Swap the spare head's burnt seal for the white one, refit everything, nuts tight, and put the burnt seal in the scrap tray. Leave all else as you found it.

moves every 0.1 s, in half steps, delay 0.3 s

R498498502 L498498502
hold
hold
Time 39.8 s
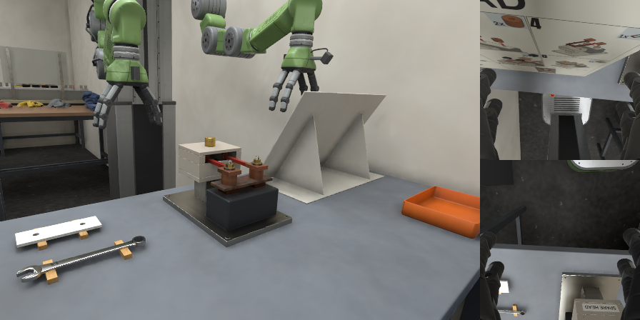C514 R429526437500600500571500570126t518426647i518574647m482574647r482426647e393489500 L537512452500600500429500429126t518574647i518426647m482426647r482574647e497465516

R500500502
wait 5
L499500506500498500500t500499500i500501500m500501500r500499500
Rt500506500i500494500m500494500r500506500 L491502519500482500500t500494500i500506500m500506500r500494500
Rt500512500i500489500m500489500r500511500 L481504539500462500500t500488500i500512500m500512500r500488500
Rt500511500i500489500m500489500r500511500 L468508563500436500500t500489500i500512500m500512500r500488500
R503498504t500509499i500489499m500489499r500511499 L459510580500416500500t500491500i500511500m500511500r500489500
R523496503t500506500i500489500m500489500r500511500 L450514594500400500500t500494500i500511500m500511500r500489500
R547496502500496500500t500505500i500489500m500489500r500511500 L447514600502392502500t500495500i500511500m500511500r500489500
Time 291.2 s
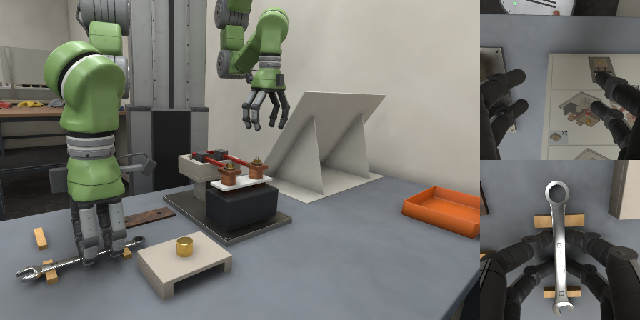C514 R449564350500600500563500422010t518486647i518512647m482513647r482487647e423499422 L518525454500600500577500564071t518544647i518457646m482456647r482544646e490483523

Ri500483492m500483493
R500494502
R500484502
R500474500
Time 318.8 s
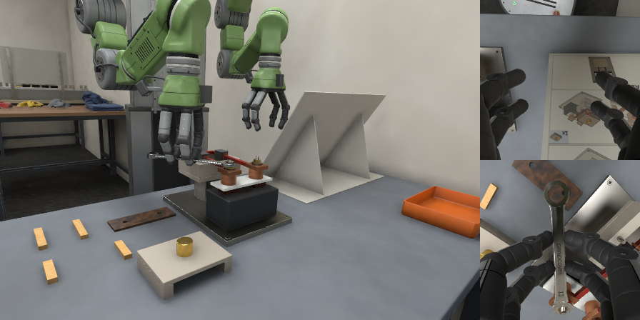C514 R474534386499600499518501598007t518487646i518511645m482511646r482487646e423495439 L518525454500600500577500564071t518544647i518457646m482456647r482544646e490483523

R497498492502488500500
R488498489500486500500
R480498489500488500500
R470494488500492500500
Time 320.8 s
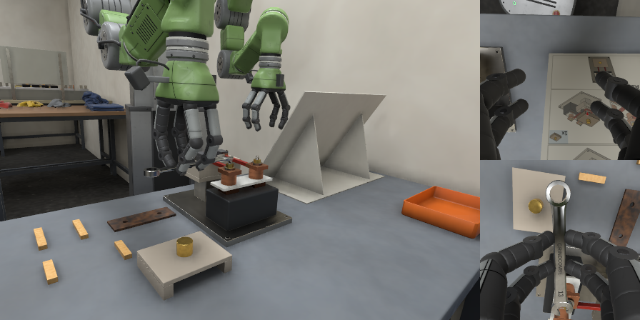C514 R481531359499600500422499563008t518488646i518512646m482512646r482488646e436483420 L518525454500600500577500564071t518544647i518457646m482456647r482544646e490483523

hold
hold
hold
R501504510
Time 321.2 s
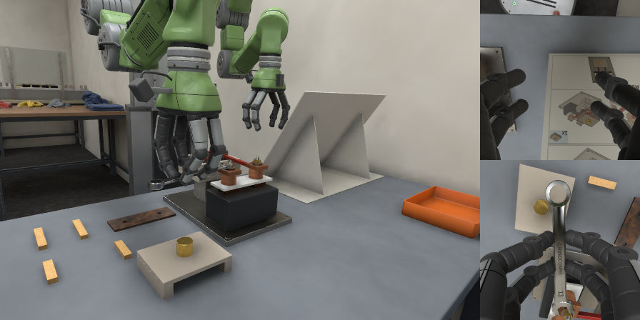C514 R481533357500600500419500559007t518488646i518512646m482512646r482488646e437484418 L518525454500600500577500564071t518544647i518457646m482456647r482544646e490483523

R503506520
R506504525
R505500522
R505498520
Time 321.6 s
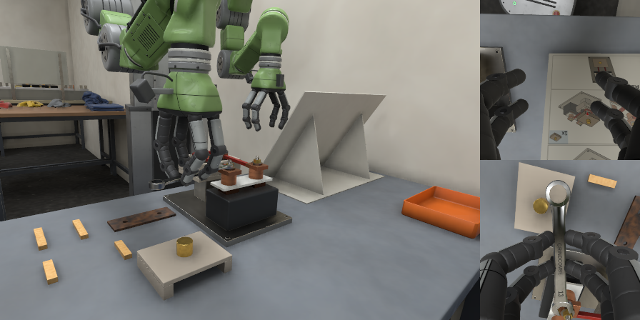C514 R482534359500600500419500559007t518488646i518512646m482512646r482488646e436484419 L518525454500600500577500564071t518544647i518457646m482456647r482544646e490483523

R504498518
R504498512500498500500
R501500506
hold
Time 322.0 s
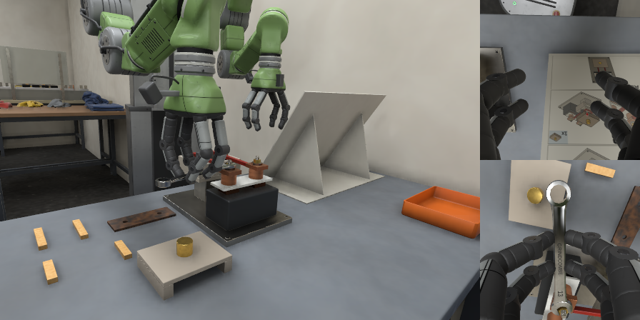C514 R483534363500600500419500559007t518488646i518512646m482512646r482487646e436485422 L518525454500600500577500564071t518544647i518457646m482456647r482544646e490483523

hold
R489498510500512500500
R482498515500524500500
R480498517500526500500
R480500519500524500500
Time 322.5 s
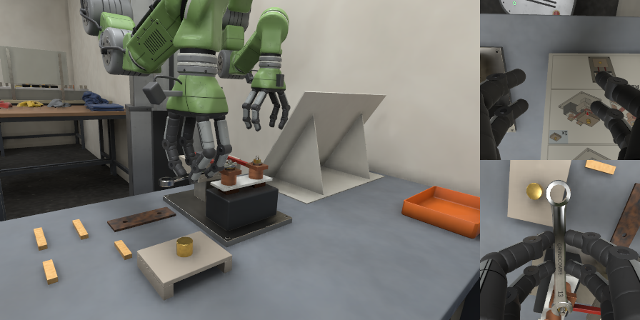C514 R483534364500600500419500558007t518488646i518512646m482512646r482487646e436486422 L518525454500600500577500564071t518544647i518457646m482456647r482544646e490483523

R481500521500524500500t501513494i499485493
R481500521502524500500
R483500523502522500500
R483500523500520500500
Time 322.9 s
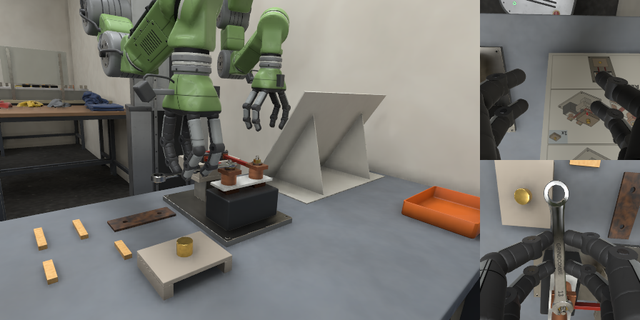C514 R481534366500600499429500571007t518487646i518511646m482511646r482487646e433487425 L518525454500600500577500564071t518544647i518457646m482456647r482544646e490483523

R488500516500512502500t500514494i499485494m499485493r499520491
R493500509502506502500
R495500507
hold
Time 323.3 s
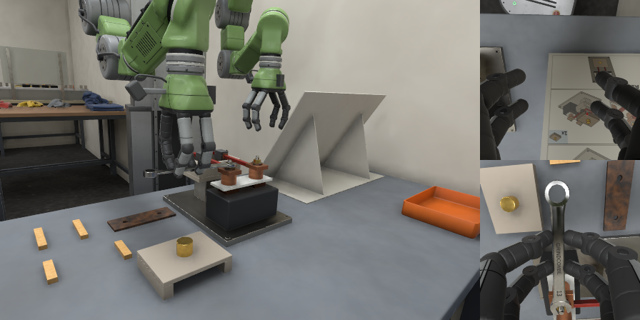C514 R478534369501600499442501581007t519487646i518511645m482510645r482486646e430489428 L518525454500600500577500564071t518544647i518457646m482456647r482544646e490483523

hold
R492502513500508500500
R489502520500518500500
R485502524502522500500
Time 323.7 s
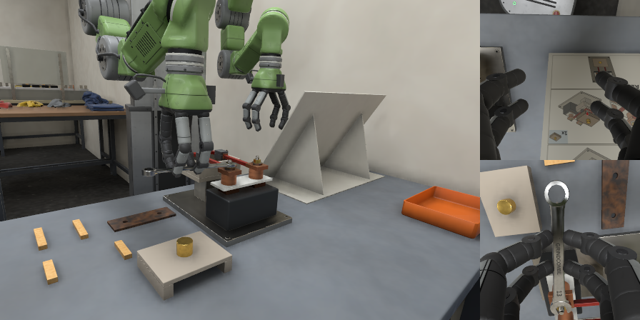C514 R478534370500600500444500583007t519487646i518510646m482510645r482486646e430489429 L518525454500600500577500564071t518544647i518457646m482456647r482544646e490483523

R487500524502522500500
R489502524502522500500
R489502524502522500500
R489502524502522500500
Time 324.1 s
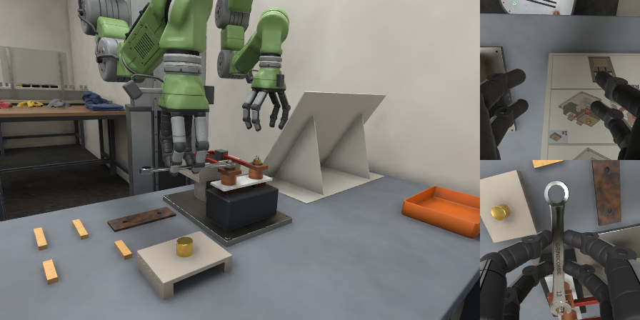C514 R476534372500600499454501589007t519487646i518510646m482510645r482486646e429490431 L518525454500600500577500564071t518544647i518457646m482456647r482544646e490483523

R491502523502520502500i500487494m500486494
R493500519502512502500
hold
R495502511502502500500
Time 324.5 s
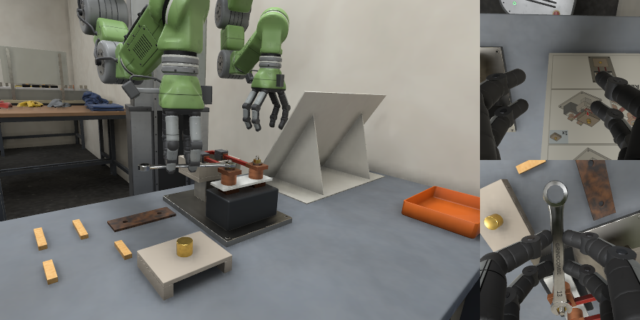C514 R475534375500600499468501595007t519486646i518510646m482510645r482486646e427491433 L518525454500600500577500564071t518544647i518457646m482456647r482544646e490483523

hold
hold
R494500517502510500500
R493502525502518500500
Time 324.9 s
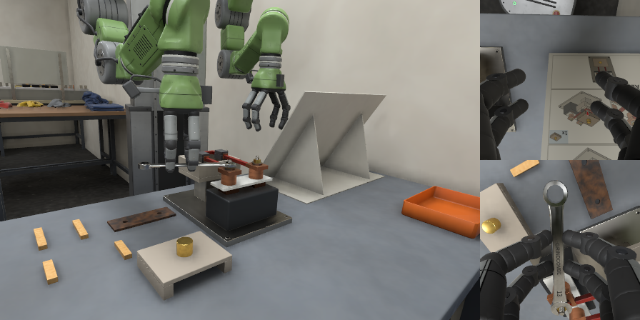C514 R475534376500600499471501596007t519486646i518510646m482510646r482486646e427491434 L518525454500600500577500564071t518544647i518457646m482456647r482544646e490483523

R494502529500522500500
R494502529502522500500
R495500523502514500500
R496502517502506502500
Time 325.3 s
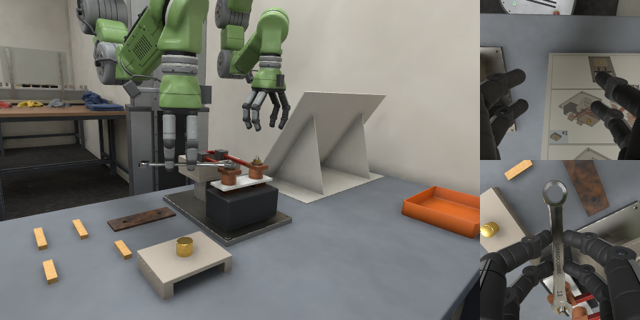C514 R474534377500600499479501598007t519486646i518510646m482510646r482486646e426492435 L518525454500600500577500564071t518544647i518457646m482456647r482544646e490483523

R498502512
hold
hold
R499500504502494500500
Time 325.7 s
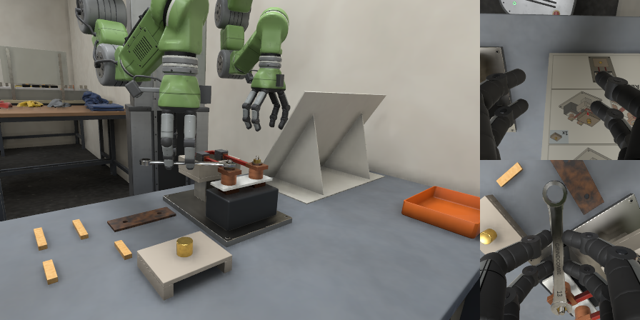C514 R474534379500600499487501599007t519486646i518510646m482510646r482486646e425492436 L518525454500600500577500564071t518544647i518457646m482456647r482544646e490483523

R500500498502488500500
R501500492502486500500
R498500486500486500500t500515493m500487494r500522490
R485498482500490500500
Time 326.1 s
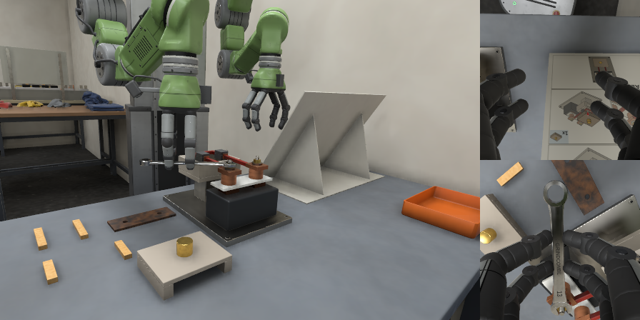C514 R474534379500600499485501599007t519487646i518510646m482510646r482486646e425492436 L518525454500600500577500564071t518544647i518457646m482456647r482544646e490483523

R473500480500498500500i500484493m500485493r500520490
R467504480500512500500
R469508480500526500500i500483492m500483492r500519491
R477510483500540500500
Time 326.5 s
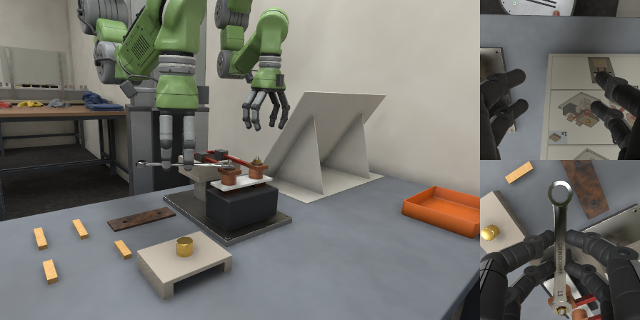C514 R472534376500600500477500597007t519489645i518512646m482512646r482488646e426491434 L518525454500600500577500564071t518544647i518457646m482456647r482544646e490483523

R484512484498548500500
R488514486498550500500
R486516486500550500500
R486516486500552500500
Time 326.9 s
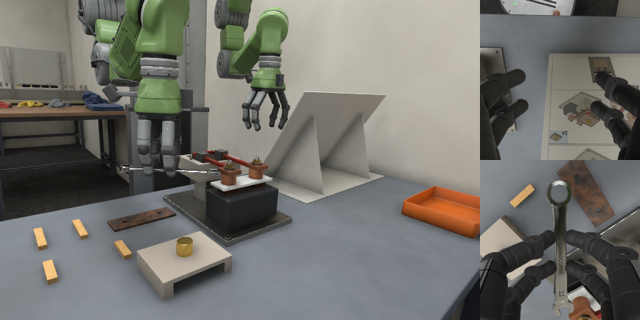C514 R467537372500600500498500600007t519489645i518512646m482513646r482488645e425492433 L518525454500600500577500564071t518544647i518457646m482456647r482544646e490483523

R486516486500552500500
R486514486498552500500
R486516486498552500500
R486516486498552500500
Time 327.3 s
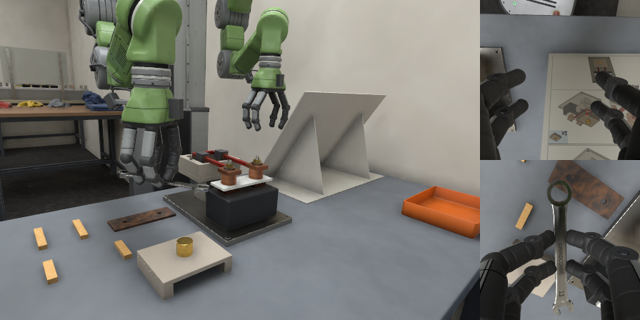C514 R464540368500600500534500594007t519489645i518512646m482513646r482488645e425494432 L518525454500600500577500564071t518544647i518457646m482456647r482544646e490483523

R486516486500550498500
R486514484500550498500
R486514486500552500500
R486514486500552500500
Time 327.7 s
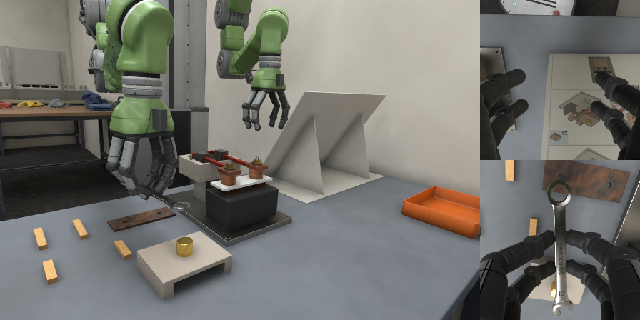C514 R462544365499600500566501575007t519489645i518512646m482513646r482489645e425496431 L518525454500600500577500564071t518544647i518457646m482456647r482544646e490483523

R486516486500550500500t500512495i500482492m500482491r500518492
R486516486498550500500
R486516488498552500500
R486514486498552500500
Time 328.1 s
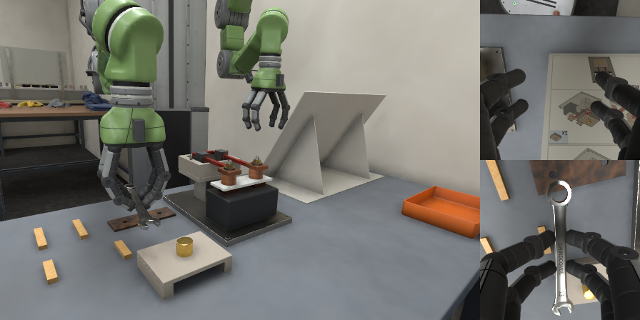C514 R459547361500600500589500546007t519489645i518512646m482513646r482488645e424497429 L518525454500600500577500564071t518544647i518457646m482456647r482544646e490483523

R486514486500552500500
R486516486500552498500
R486516486500552498500
R486514486498550500500
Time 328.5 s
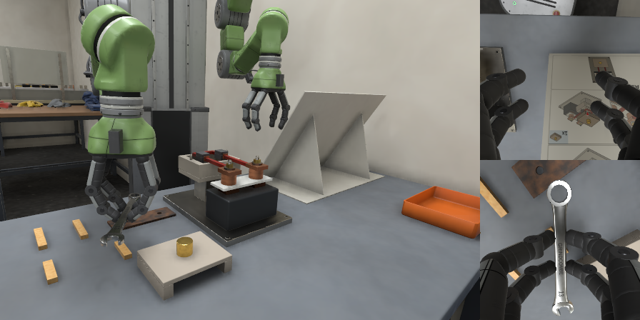C514 R456551358499600500599501511007t519489646i518512646m482512646r482488646e424498428 L518525454500600500577500564071t518544647i518457646m482456647r482544646e490483523

R486514486498550500500
R486516486500552500500
R486514486500552500500
R486514488498552500500
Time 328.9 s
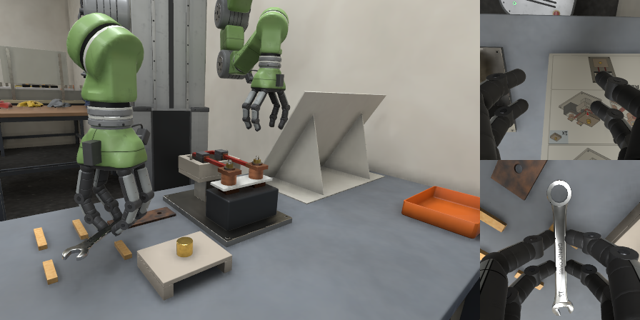C514 R454554355500600500597500474007t519489646i518512646m482512646r482488646e424498426 L518525454500600500577500564071t518544647i518457646m482456647r482544646e490483523

R486514486498550500500
R488514488500548498500
R490512489500542498500
R493506495498526500500
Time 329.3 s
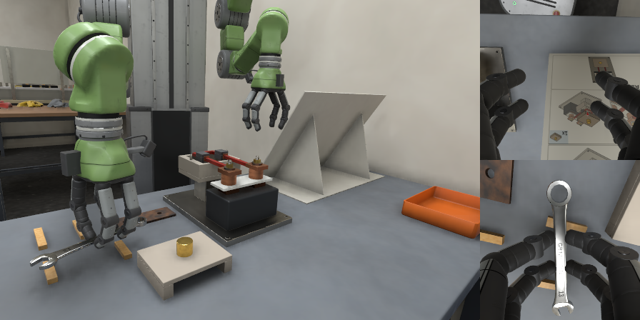C514 R451558352500600500580500440007t519489646i518512646m482512646r482488646e424498424 L518525454500600500577500564071t518544647i518457646m482456647r482544646e490483523

hold
hold
hold
hold
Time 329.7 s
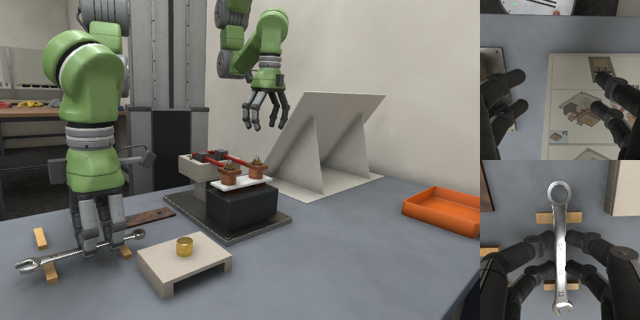C514 R449560349500600500563500422007t519489646i518512646m482512646r482488646e423498422 L518525454500600500577500564071t518544647i518457646m482456647r482544646e490483523

hold
R498506502
R498514502
R498516502
R500512502
R500506502
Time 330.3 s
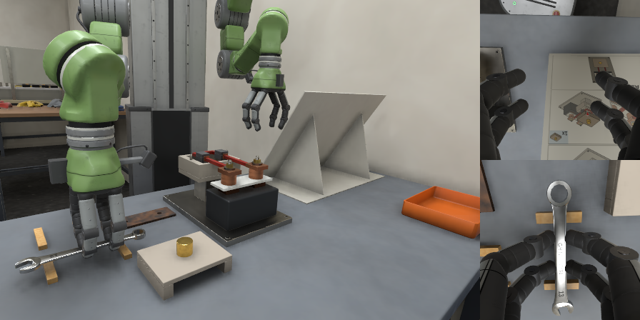C514 R449561349500600499563500423007t519489646i518512646m482512646r482488646e423499422 L518525454500600500577500564071t518544647i518457646m482456647r482544646e490483523

hold
hold
Rt500509496i500486494m500486494r500513494
Rt500503498i500495498m500495498r500505498
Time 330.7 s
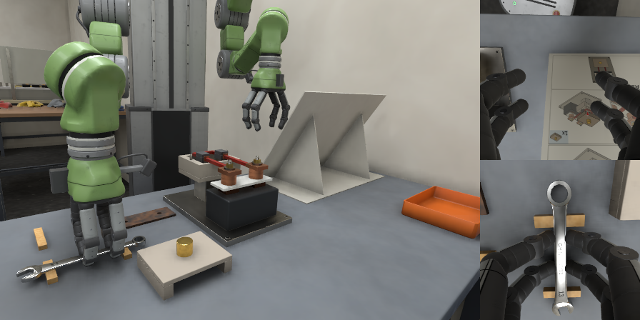C514 R449564350500600500563500423007t519489646i518512646m482512646r482488646e423499422 L518525454500600500577500564071t518544647i518457646m482456647r482544646e490483523

Rt500499500i500501500m500501500r500499500
Rt500499500m500501500r500499500
Rt500498500i500502500m500502500r500499500
Rt500498500i500502500m500502500r500498500
Rt500494500i500506500m500506500r500494500
Rt500492500i500508500m500508500r500492500
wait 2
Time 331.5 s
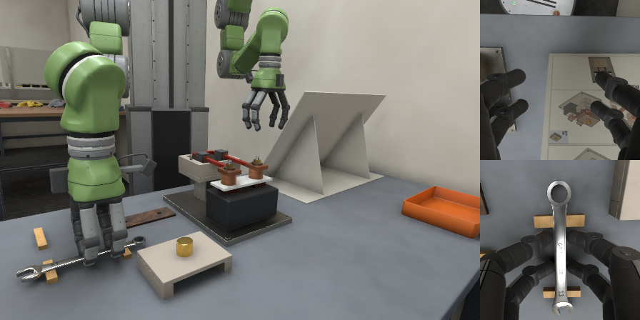C514 R449564350500600499563500423013t519486646i518515646m482515646r482486646e423499422 L518525454500600500577500564071t518544647i518457646m482456647r482544646e490483523

R500496502
R500476502502498500500
R506456501500492500500
R524446497500468500500
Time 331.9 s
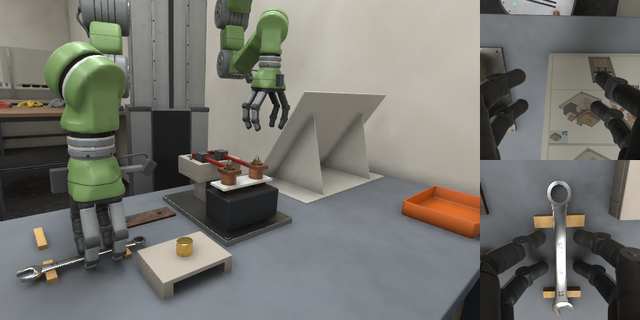C514 R449564350500600499563500423028t519478646i518522647m482522646r482478646e423499422 L518525454500600500577500564071t518544647i518457646m482456647r482544646e490483523

R548448493500440500500
R569452486500414500500t500499500
R583460485500398500500
R589468484500392500500
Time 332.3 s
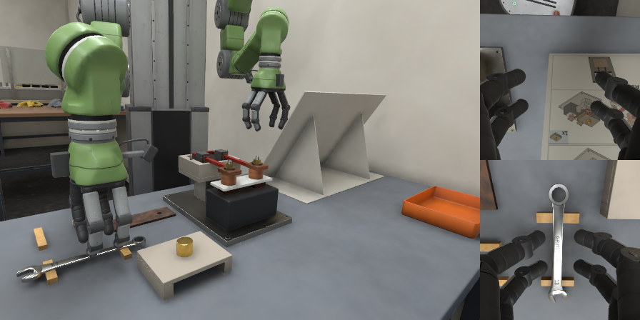C514 R451557349500600500570500429029t519478646i518523647m482523646r482478646e424498422 L518525454500600500577500564071t518544647i518457646m482456647r482544646e490483523

R587478484500390500500
R583488485500394500500
R577498487500402500500
R559502490500424500500
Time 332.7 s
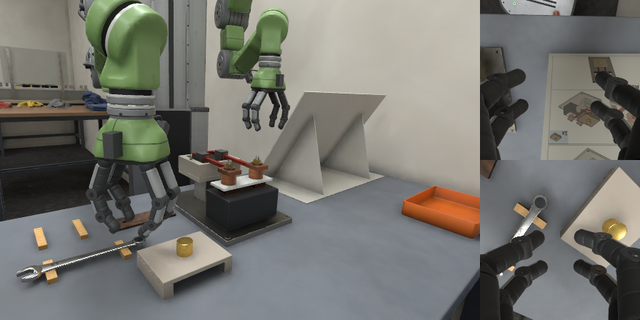C514 R467549346500600500599500489030t519477646i518523647m482523646r482478646e432493414 L518525454500600500577500564071t518544647i518457646m482456647r482544646e490483523

R542502494500448498500
R520500497500472498500
hold
hold
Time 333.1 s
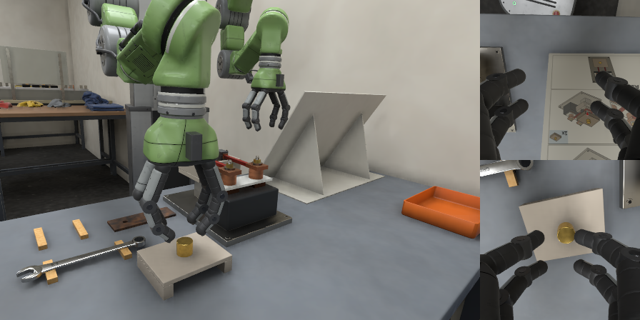C514 R483548343499600500584501554030t519477646i518523647m482523646r482478646e441486407 L518525454500600500577500564071t518544647i518457646m482456647r482544646e490483523

hold
hold
R498520502t500498500i500502500m500502500r500497500
R496538503
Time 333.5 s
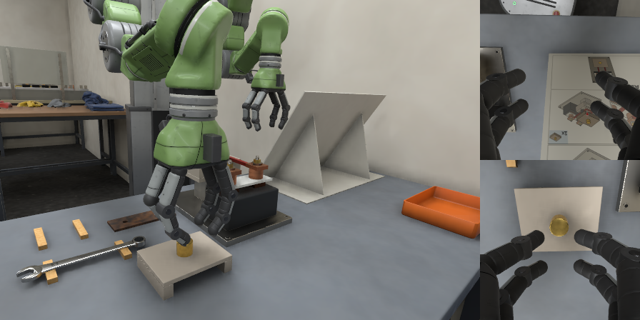C514 R486548343500600500577500564030t519477646i518523647m482523646r482478646e443485406 L518525454500600500577500564071t518544647i518457646m482456647r482544646e490483523

R497544505
R498534502
R498520502
hold
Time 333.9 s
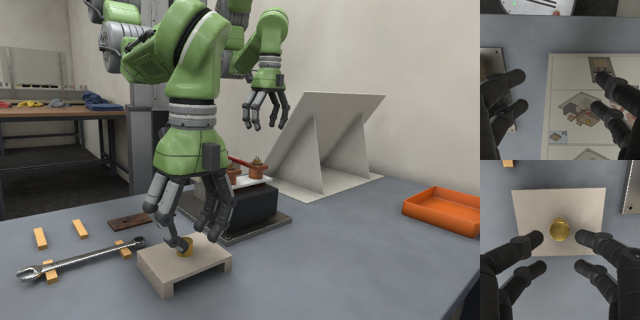C514 R485552343500600500577500564032t519476646i518524647m482524646r482476646e443485406 L518525454500600500577500564071t518544647i518457646m482456647r482544646e490483523

hold
hold
Rt500504500i500494500m500495500r500505500
Rt500510500i500489500m500489500r500510500
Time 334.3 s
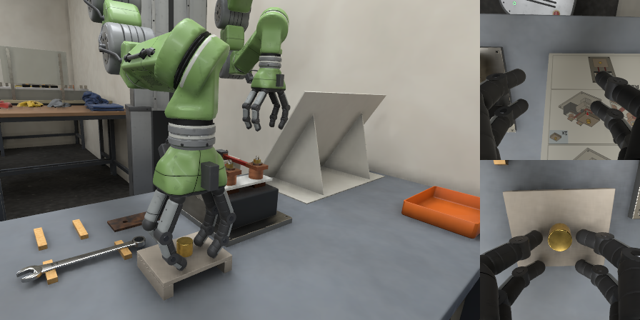C514 R485557343500600500577500564034t519475646i518525647m482525646r482475646e443486406 L518525454500600500577500564071t518544647i518457646m482456647r482544646e490483523

Rt500510500i500488500m500489500r500511500
Rt500509501i500495500m500495500r500510500
Rt500498500i500500499m500495500r500504500
Rt500504499i500492497m500496499r500503499
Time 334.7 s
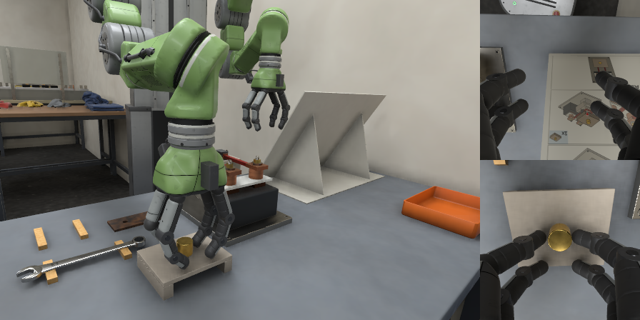C514 R485557343500600500577500564022t519481646i518519647m482519647r482480646e443486406 L518525454500600500577500564071t518544647i518457646m482456647r482544646e490483523

Rt500511495i500480492m500485494r500512494
Rt500519492i500470487m500476488r500522489
R498488502t500521490i500468484m500476487r500523487
R499468504t500522490i500468484r500519490
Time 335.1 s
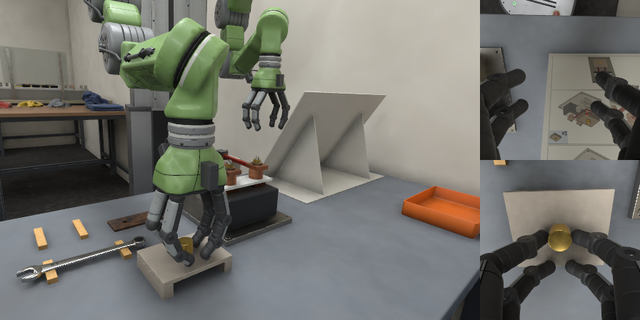C514 R485557343500600500577500564020t519482647i518518647m482512646r482487646e443486406 L518525454500600500577500564071t518544647i518457646m482456647r482544646e490483523

R500444516i500469485
R501424534
R501408552
R501396566
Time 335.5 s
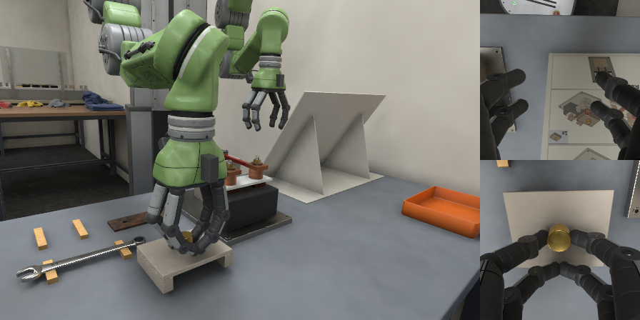C514 R485553343500600500577500564017t519483647i518516647m482504643r482494643e442486407 L518525454500600500577500564071t518544647i518457646m482456647r482544646e490483523

R502388572
R502386574
R506404584
R506436602
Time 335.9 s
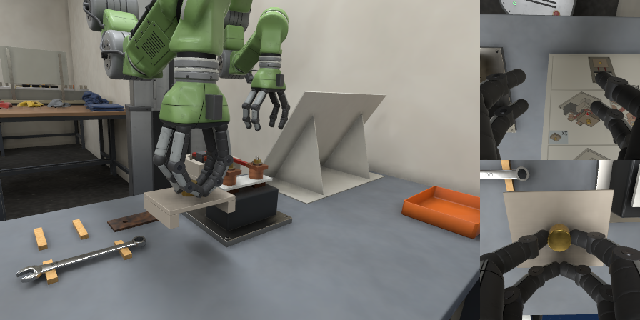C514 R485534354501600499577500564017t519483647i518516647m482504643r482494643e440488414 L518525454500600500577500564071t518544647i518457646m482456647r482544646e490483523

R504468619
R504490629
R502508633
R504524629
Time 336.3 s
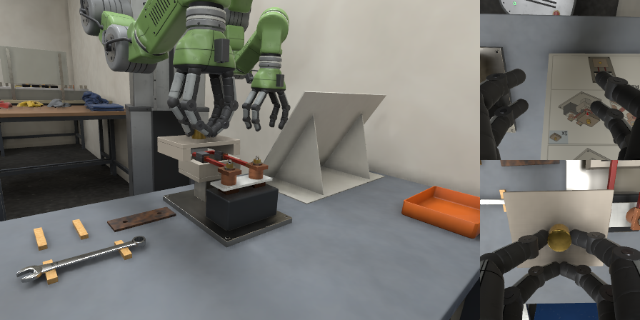C514 R486517373501600499577500564017t519483647i518516647m482504643r482494643e437484423 L518525454500600500577500564071t518544647i518457646m482456647r482544646e490483523

R503532609
R501532583
R501522550
R499510524
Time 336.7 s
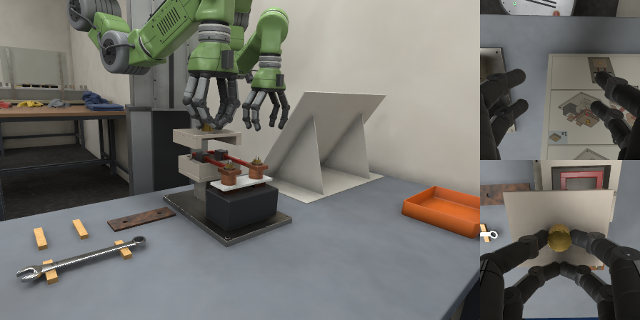C514 R487520399500600499577500564017t519483646i518517647m482504643r482494643e429485438 L518525454500600500577500564071t518544647i518457646m482456647r482544646e490483523

hold
hold
hold
R498506502
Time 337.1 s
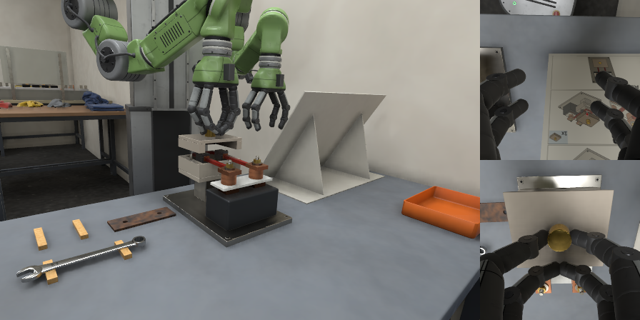C514 R487524408500600500577500564017t519483646i518517647m482504643r482494643e424489443 L518525454500600500577500564071t518544647i518457646m482456647r482544646e490483523

R499514504
R500516502500498500500
R500512502e498504502
R498506500
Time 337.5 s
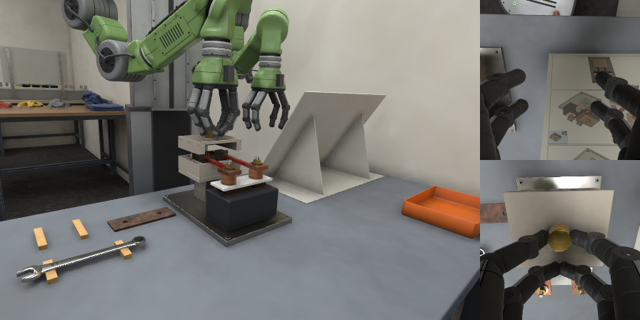C514 R487525408500600500577500564017t519483646i518517647m482504643r482494643e424489443 L518525454500600500577500564071t518544647i518457646m482456647r482544646e490483523

hold
hold
hold
R500506502
